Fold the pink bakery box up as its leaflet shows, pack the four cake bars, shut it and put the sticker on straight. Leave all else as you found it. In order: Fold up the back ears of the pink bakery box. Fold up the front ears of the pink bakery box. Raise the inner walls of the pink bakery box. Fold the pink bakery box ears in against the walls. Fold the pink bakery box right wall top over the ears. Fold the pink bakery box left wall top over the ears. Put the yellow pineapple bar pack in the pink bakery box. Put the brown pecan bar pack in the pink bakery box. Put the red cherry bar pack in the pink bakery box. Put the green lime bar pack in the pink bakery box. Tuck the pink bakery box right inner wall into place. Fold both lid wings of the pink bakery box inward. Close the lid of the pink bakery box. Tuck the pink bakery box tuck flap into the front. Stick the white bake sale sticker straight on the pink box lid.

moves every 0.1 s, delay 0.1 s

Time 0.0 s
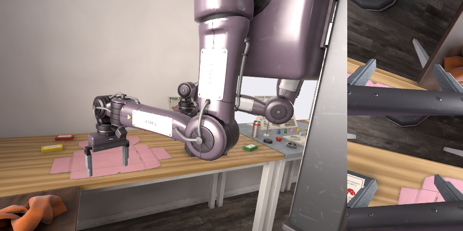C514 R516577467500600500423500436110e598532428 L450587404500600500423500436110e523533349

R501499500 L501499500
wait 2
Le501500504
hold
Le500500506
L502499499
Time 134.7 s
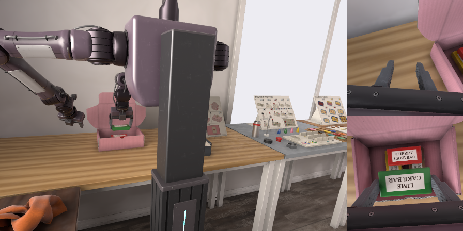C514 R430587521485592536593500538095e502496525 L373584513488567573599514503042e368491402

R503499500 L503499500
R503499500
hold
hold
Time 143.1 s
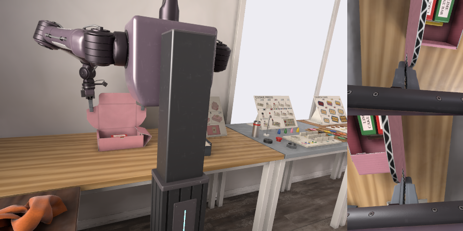C514 R454569561495600499462499592002e521469532 L385568532504600504541502409002e377475458

R503500494502508502500 L504501494502492501500
R504500493503509502500 L504501493503491501500
R504500493503510502500 L504501493503490501500
R503500493502514502500 L505501493503486500500
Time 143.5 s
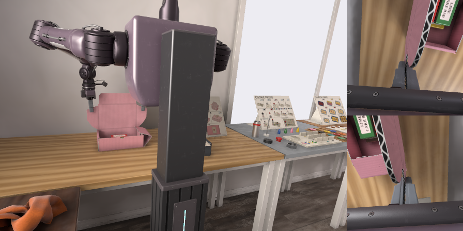C514 R455569559493600504473494596002e526468534 L386568530502600509551506414002e374476453

R503501492501517502500 L505501493502483500500
R503501492501518502500 L506501493502482499500
R502501492501519502500 L506502493502481499500
R502501491501519503500 L507502493502481499500
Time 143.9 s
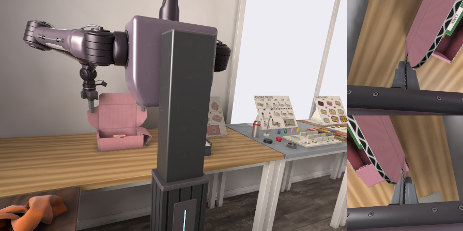C514 R456569556492599508494492600002e528470535 L387569528500599512568509427002e373478450

R501501491501519503500 L507502493502481499500
R501501492500519503500e500504501 L507502494502481499500
R500501492500519503500 L507502494502481499500
R500501492500519503500 L508502495502481498500
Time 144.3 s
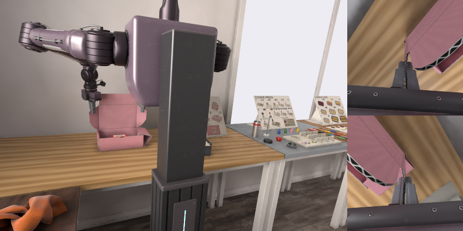C514 R456570552490599512527491596002e531472536 L390569525497599516588510453002e371480446

R499501493500519503500 L508502496502481498500
R499501493501518503500 L508502496502482498500
R499501493501518503500 L508502496502482498500
R498501493500519503500 L508502497502481498500
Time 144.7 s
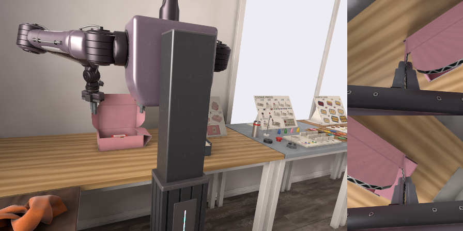C514 R455570549490598516554492584002e530474536 L393570524495598519598509480002e370482444

R498501493500519503500 L508502497502481498500
R498501494501518504500 L508502497503482498500
R497501494501518504500 L508502498503482498500
R497501494500519504500 L508502499502481498500e502500505
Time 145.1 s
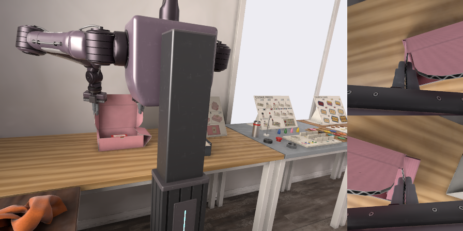C514 R453571546490597520576495565002e529477536 L396570523493597522600506508002e370483444

R497501495500519504500 L508502499503481498500
R497501495500518504500 L508502500503481497500
R496501496500518504500e493504499 L508502500503482497500
R496501496500518504500e490502498 L507502500503482497500
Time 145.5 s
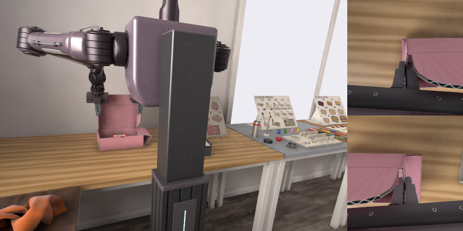C514 R451571544490597523591500541002e527479536 L399571523490597524593501536002e370484445

R497501496501517504500e494506499 L507502500503483498500
R500503494504510505500e497506500 L506504497506489500500
R503505493508504504500 L505506494508496502500
R504506491509501504500 L504507491509499504500
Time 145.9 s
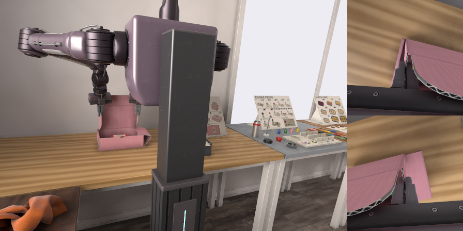C514 R450572542488595530597505522002e525481536 L401572522486595529585496553002e369486443

R505506491509499504500 L504508491509500504500
R506510489512498504500 L505512489512501505500
R508517487516498504500 L505518487515502507500
R509522485517496503500 L506523484514504508500
